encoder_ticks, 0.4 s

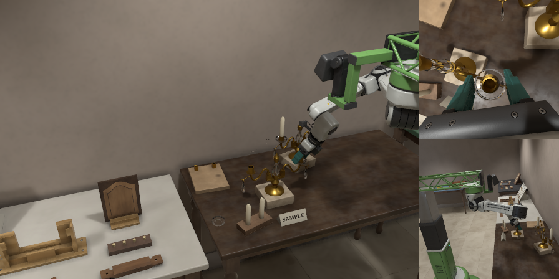R joints 35 89 -113 130 -134 64 83, 681 169 968, 40 25 -88, 44 -90 -6, 55. Torso joints 519. Base. Camera -653 1020 1947, 83 -27 -49, -33 -94 -3
2445,3061,765,3527,523,2778,2992,55,519,0,0,2048

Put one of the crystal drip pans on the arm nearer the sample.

2445,3060,765,3527,522,2777,2992,66,519,0,0,2048
